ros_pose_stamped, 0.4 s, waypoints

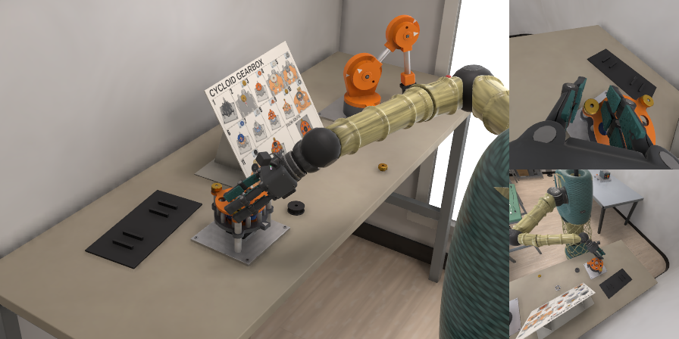R 712 -30 988, 60 52 -61, 66 -75 1, 38. Base. Camera -121 1034 1888, 51 -69 -51, -80 -60 1
pose: {position: {x: 0.7115, y: -0.0296, z: 0.9875}, orientation: {x: -0.841, y: -0.317, z: -0.412, w: 0.152}}
gripper: {position: 0.0382}
base: {forward: 0.0000, left: 0.0000, turn_left: 0.000}

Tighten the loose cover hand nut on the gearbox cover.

pose: {position: {x: 0.7122, y: -0.0297, z: 0.9954}, orientation: {x: -0.878, y: -0.327, z: -0.327, w: 0.123}}
